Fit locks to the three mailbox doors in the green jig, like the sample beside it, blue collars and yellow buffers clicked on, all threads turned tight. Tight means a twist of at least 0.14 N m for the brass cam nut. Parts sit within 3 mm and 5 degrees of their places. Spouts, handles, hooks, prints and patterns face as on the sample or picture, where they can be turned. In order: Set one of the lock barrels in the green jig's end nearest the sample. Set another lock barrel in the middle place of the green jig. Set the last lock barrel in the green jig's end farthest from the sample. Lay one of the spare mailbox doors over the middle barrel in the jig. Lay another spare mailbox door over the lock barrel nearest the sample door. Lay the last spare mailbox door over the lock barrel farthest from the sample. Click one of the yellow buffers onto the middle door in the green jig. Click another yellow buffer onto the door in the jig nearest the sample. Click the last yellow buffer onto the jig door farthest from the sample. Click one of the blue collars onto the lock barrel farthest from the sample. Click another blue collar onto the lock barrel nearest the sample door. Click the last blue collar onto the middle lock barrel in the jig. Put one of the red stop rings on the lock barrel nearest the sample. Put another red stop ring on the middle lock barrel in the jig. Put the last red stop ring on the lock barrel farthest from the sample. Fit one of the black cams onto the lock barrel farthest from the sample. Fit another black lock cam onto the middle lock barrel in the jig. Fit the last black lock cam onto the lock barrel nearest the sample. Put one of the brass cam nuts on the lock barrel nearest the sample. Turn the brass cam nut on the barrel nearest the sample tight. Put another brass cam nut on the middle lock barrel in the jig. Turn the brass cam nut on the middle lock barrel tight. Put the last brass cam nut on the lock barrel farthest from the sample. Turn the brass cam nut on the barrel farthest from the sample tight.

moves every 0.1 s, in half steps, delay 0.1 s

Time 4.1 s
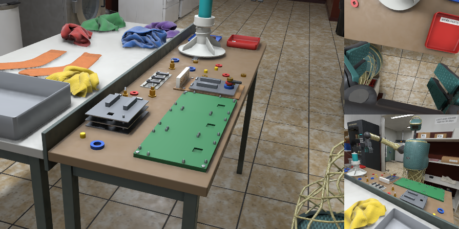C525 R599563696499600500540500592112e717507717

R501500498
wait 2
Re499492502
hold
Re499486502
Re499486502
Re499482502
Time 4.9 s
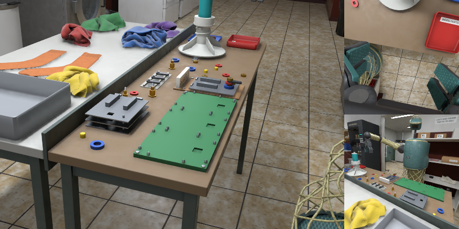C525 R599563696499600500540500592112e717505717

R501502498e499482504
Re499478504
Re499476504
Re499474504
Re497472503
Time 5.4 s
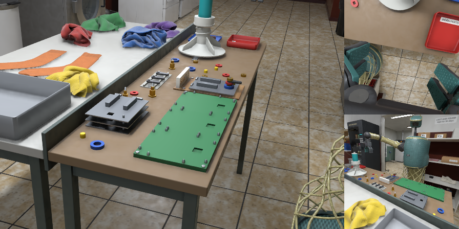C525 R599563696499600500540500592112e717499718

Re497472503
Re497472503
Re497472503
Re497472503
Re497472503
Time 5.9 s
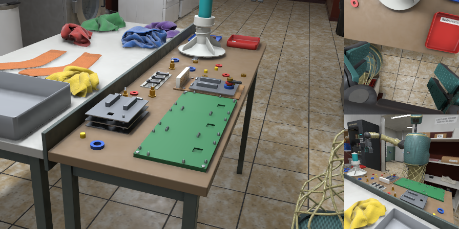C525 R599563696500600500540500592112e716491719

Re497470503
Re495470503
Re495472503
Re495474503
Re495474503
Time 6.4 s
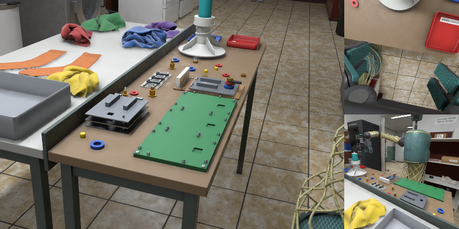C525 R598563696500600500540500592112e714483719

R501498498e495472503
Re495470503
Re493470502
Re493474502
R501498498e495476503
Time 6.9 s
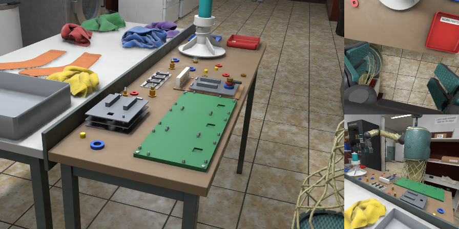C525 R599563696500600500540500592112e712475720

R501498498e492474504
Re495478503
Re496484501
Re500492500
Re500494500
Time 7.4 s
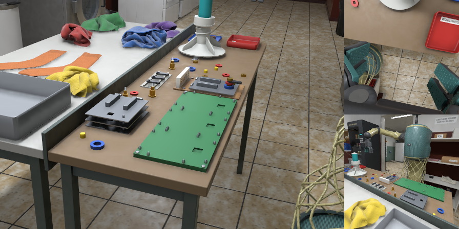C525 R599564696500600500540500592112e710469721

hold
hold
hold
B500500503
B500500512
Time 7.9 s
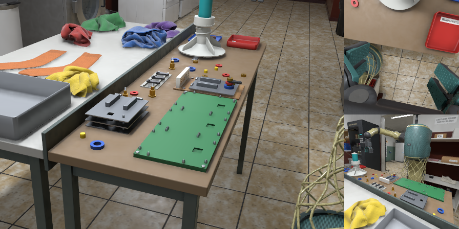C525 R598563696499600500540500592112e710468721

B500500525
R497498497 B500500536
R495498496 B500500547
B500500556
R497498497 B500500564
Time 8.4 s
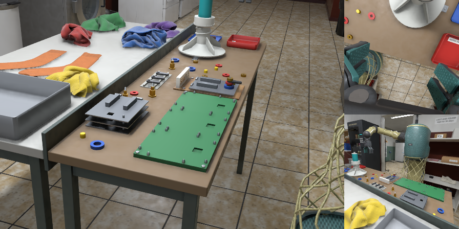C525 R579563683499600500527500596112e690468722

B500500570
B500500574
B500500575
R501498496 B500500576
B500500575
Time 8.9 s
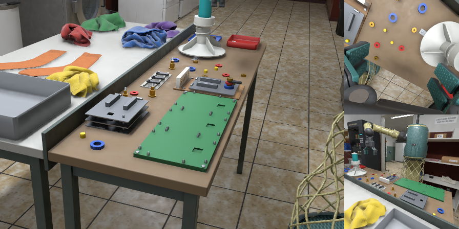C525 R543563647500600500500500600112e641468715

B500500571
B500500564
R502498501 B500500556
B500500546
R504498501 B500500536
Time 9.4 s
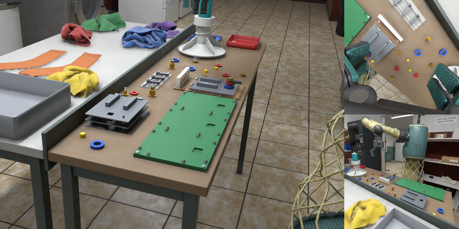C525 R521563607500600500476500597112e597467696

B500500525
R501498503 B500500513
R503498503
hold
hold
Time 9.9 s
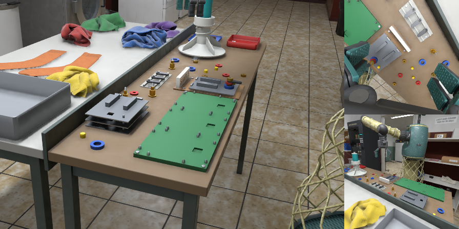C525 R517563597500600500470500595112e585468688

hold
R500500500500500500460
R498506508500498500460
R494516517500498500460
R487534532500494500460
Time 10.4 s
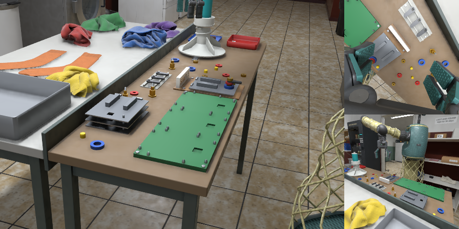C525 R516564598500600500469500595089e585468689

R480548548500488500460
R476558560500484500472
R474564567502484501500
R475568570502484501500e510536514
R474566567500484500500e507536511
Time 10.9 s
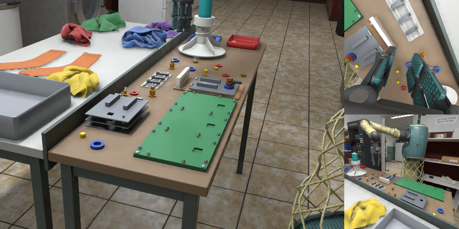C525 R510579614500600500458500591032e588475692

R474568565500484500500
R475568563501484503500
R477568556501484503500
R483568545500486500500
R489560528500490500500
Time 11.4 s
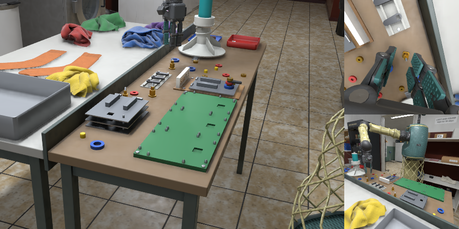C525 R503599631500600500444500583032e588482693

R493548515501492503500e484508491
R498532506e491508495
R502518501
R501508498
R501502496500500500500
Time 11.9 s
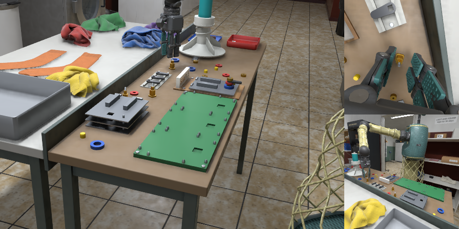C525 R502609634500600500441500580032e583483690

hold
R501498498
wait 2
R501498498
R503496499
hold
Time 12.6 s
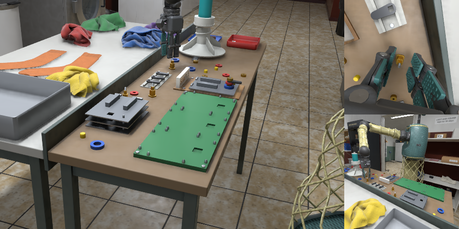C525 R502609634500600500441500580032e583483690

hold
hold
R501512498500498500500
R501526498500496500500
R501540498500496500500
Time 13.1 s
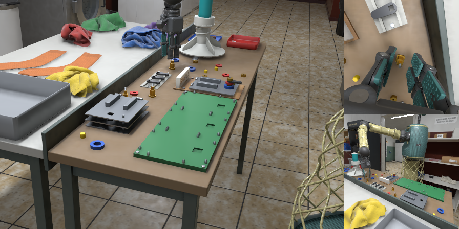C525 R502611634500600500440500580032e582483690

R501548498500496500500
R501538498
R501522498
R501508498
hold
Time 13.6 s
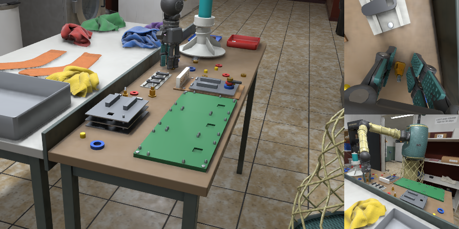C525 R502621634500600500438500578032e576484685

hold
R501498498500498500468
hold
hold
Re506508506
hold
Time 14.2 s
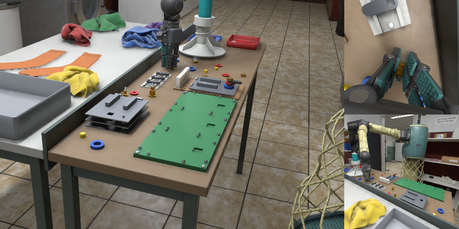C525 R502621634500600500437500578015e576484685

R502500501
R500492500
R500478500
R504456493500506500500
R508432484500512500500
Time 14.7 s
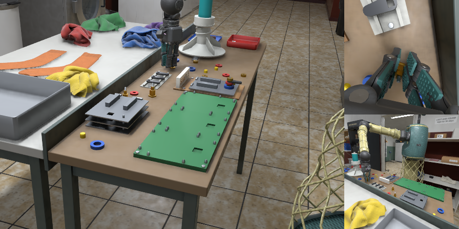C525 R502619634500600500437500578015e578485687

R517426461500518500500
R528436433501526498500e508482502
R538458411503528499500e487478487
R539480399502528501500e466476470
R543492396500530500500e457474463
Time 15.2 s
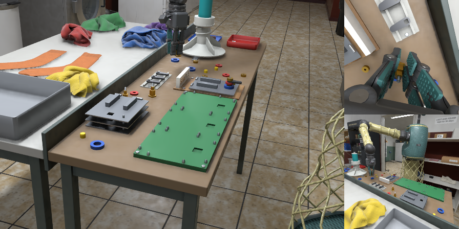C525 R508603621500600500453500588015e581480689

R544498397499530497500e450478454
R544500399498528499500e447480449
R543500401498528499500e447480445
R544500399498530499500e447482443
R543500396498530499500e445486438
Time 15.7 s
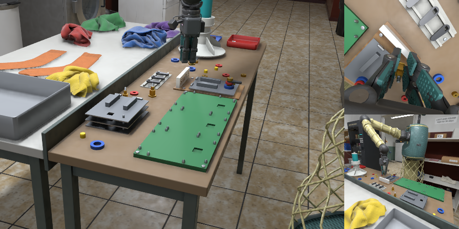C525 R519602593500600501479499598015e568473675

R543498396500528500500e443488431
R543498396500528500500e443490424
R544500399498530499500e446494421
R541500400498530499500e448496420
R542508404498528499500e450504421
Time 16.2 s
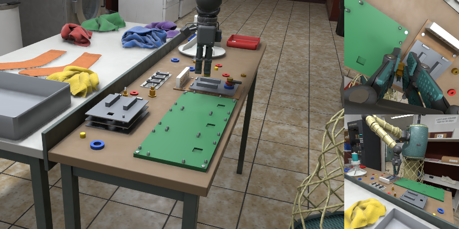C525 R531602564500600501508499600015e552469655

R539518407498528499500e452514417
R531530426498522499500e458524423
R520542452500514500500e467532445
R511542474498508499500
R503532490
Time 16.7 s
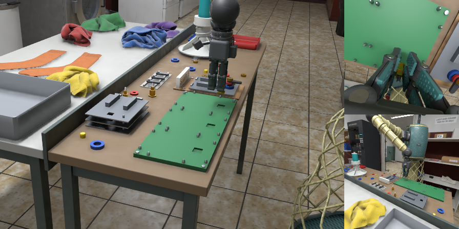C525 R540609543500600501529499596015e539474634

R501516498
hold
R501500498
hold
hold
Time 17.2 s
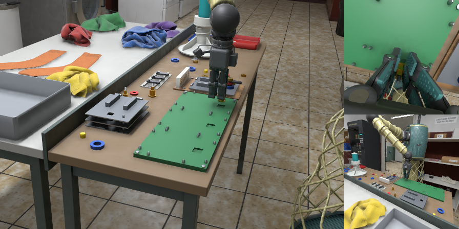C525 R540613541500600500530500595015e538477631

R499498502
R499500502
R500508500
R500518500
R500520500
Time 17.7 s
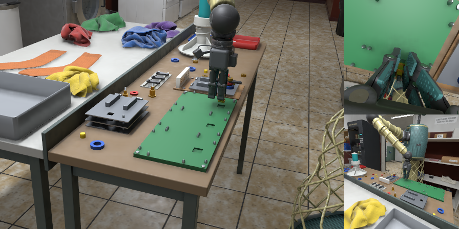C525 R540614542500600500530500595015e538477631

R500518500
R503514499
R503512499
hold
R500502500
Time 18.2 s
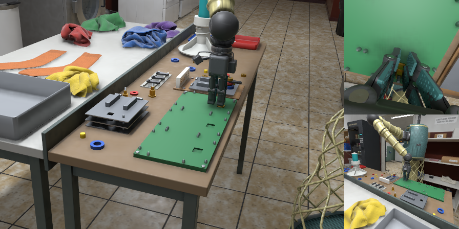C525 R540619542500600500530500595015e536480629

hold
hold
R500500500502500501517
hold
hold
hold
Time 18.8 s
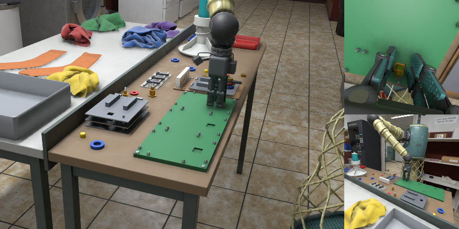C525 R540619542500600500530500595032e536480629

R502494501
R500484500
R498464499500502500500e510484516
R494444500
R473442510500506500500
